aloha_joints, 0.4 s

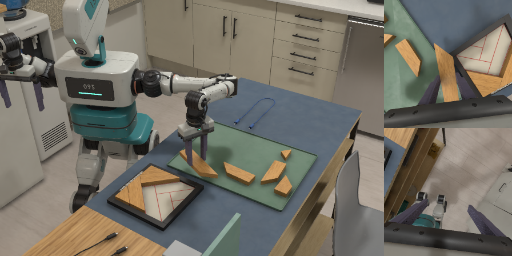R joints -26 135 66 111 -42 98 -120, 317 -196 254, 0 0 -100, 0 -100 0, 128. L joints 65 94 -47 111 98 -106 61, 325 478 91, -1 1 -100, 67 -74 -1, 48. Torso joints 205. Base. Camera 1632 728 1120, -82 -17 -55, -19 98 -1
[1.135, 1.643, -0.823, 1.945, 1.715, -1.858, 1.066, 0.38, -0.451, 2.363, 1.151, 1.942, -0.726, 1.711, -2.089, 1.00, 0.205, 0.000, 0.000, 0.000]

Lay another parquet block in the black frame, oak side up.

[1.313, 1.227, -0.933, 1.784, 1.562, -1.970, 1.080, 0.30, -0.452, 2.360, 1.150, 1.945, -0.727, 1.709, -2.089, 1.00, 0.206, 0.000, 0.000, 0.000]
